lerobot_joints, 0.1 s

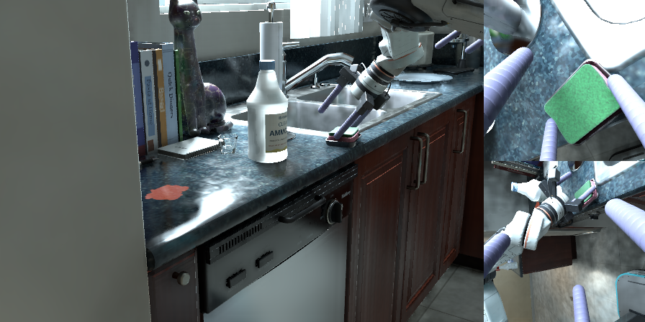R joints 142 103 61 120 104 74 -28, 522 -350 259, 51 70 -50, 58 -71 -41, 116. L joints 105 -3 66 77 48 79 40, 721 -142 49, 61 5 -79, -32 -89 -31, 93. Torso joints 732. Camera 115 1074 349, 58 -77 -28, -80 -60 -2
{"right_j1.pos": 141.8, "right_j2.pos": 103.2, "right_j3.pos": 60.6, "right_j4.pos": 119.8, "right_j5.pos": 103.8, "right_j6.pos": 74.0, "right_j7.pos": -28.0, "right_grip.pos": 100, "left_j1.pos": 105.2, "left_j2.pos": -2.9, "left_j3.pos": 65.7, "left_j4.pos": 76.9, "left_j5.pos": 48.4, "left_j6.pos": 79.0, "left_j7.pos": 40.4, "left_grip.pos": 80, "t1.pos": 731.9}

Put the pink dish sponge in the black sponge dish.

{"right_j1.pos": 141.8, "right_j2.pos": 103.2, "right_j3.pos": 60.6, "right_j4.pos": 119.8, "right_j5.pos": 103.8, "right_j6.pos": 74.0, "right_j7.pos": -28.0, "right_grip.pos": 100, "left_j1.pos": 105.3, "left_j2.pos": -2.9, "left_j3.pos": 65.9, "left_j4.pos": 76.3, "left_j5.pos": 48.7, "left_j6.pos": 79.0, "left_j7.pos": 39.7, "left_grip.pos": 97, "t1.pos": 731.9}
